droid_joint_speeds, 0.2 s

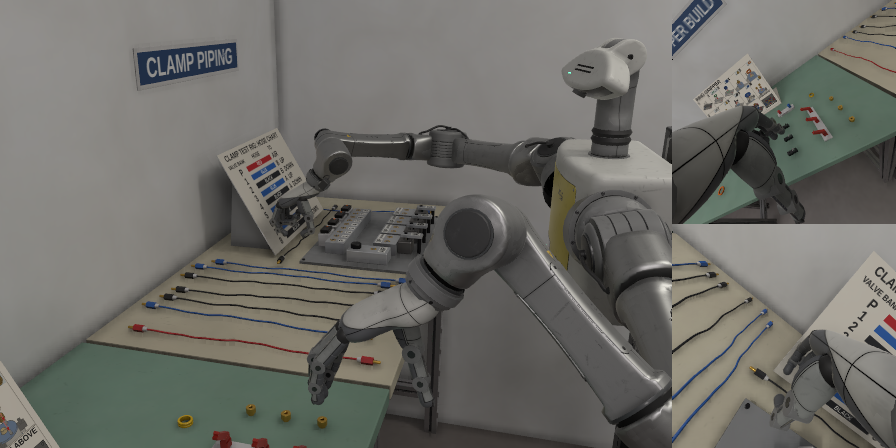R joints 62 66 -51 85 -116 65 -143, 722 -322 926, 0 0 -100, 100 -5 0, 20, tips 15 24 122, 17 74 124, 7 47 80, -11 44 72. L joints -12 70 48 135 81 -97 27, 403 529 1052, 0 0 -100, -100 0 0, 104, tips 9 10 133, 25 -112 135, 7 -113 135, -11 -113 131. Torso joints 650. Base. Camera 327 1161 1469, 18 -93 -32, -98 -18 -1

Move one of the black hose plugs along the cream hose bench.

[-0.01, -0.02, -0.01, -0.04, -0.01, -0.03, -0.03, 0.86, -0.002, 0.013, -0.001, 0.002, -0.015, 0.001, 0.000, 0.000, 0.000, 0.000, 0.000, 0.000, 0.00, 0.00, 0.00, 0.00, 0.00, 0.00, 0.00, 0.00, 0.000, 0.000, 0.000, 0.000, 0.000, 0.000, 0.000, 0.000, 0.000, 0.000, 0.000, 0.000, 0.000, 0.000, 0.000, 0.00]
